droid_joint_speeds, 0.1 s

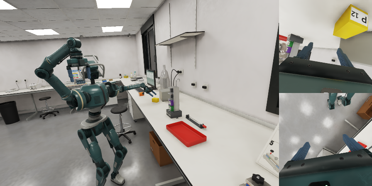R joints -1 146 33 80 -32 115 -158, 320 -302 1392, 0 0 -100, 0 100 0, 110. L joints 117 122 -108 84 113 -54 -49, 320 691 1013, 80 -2 -60, 3 100 0, 80. Torso joints 420. Base. Camera 1070 -791 1463, -53 81 -24, 84 53 -9

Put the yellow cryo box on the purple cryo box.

[0.00, 0.00, 0.00, 0.00, 0.00, 0.00, 0.00, 0.00, 0.23, -0.25, -0.01, -1.09, 0.40, -0.75, -1.00, 0.27, 0.000, 0.000, 0.000, 0.00]
